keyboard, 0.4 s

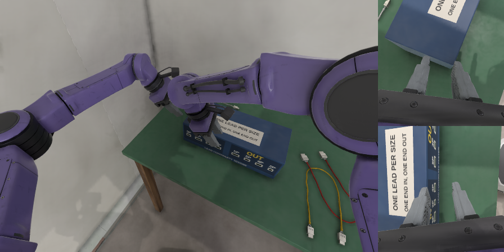R 88 452 360, 45 89 1, -31 16 -94, 38. L -34 451 497, 59 81 -2, -25 16 -95, 38. Base. Camera 612, 0 74 67, 100 0 0

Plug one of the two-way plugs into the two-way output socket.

B 122 -4 -3.4
